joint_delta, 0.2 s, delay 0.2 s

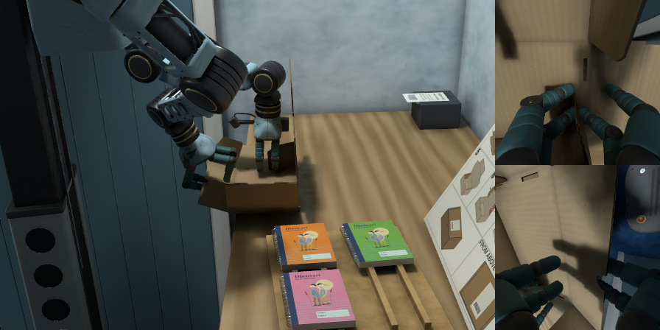R joints 45 -4 -121 87 17 -82 -48, 263 71 14, 47 0 -88, -86 22 -46, 36, tips 19 -26 111, 19 26 111, -19 28 113, -19 -26 111. L joints 6 11 -30 88 10 -93 -72, 384 147 18, -3 7 -100, 19 98 7, 39, tips 19 44 131, 19 -11 131, -19 -5 130, -19 8 131. Torso joints 870. Base. Camera 189 -1175 610, 10 91 -40, 99 -13 -5

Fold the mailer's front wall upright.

R565543550573545481459500t500500501i500500500m500497497r500500501 L507495499473502508496501i500500501m500514494r500483493 B500500500
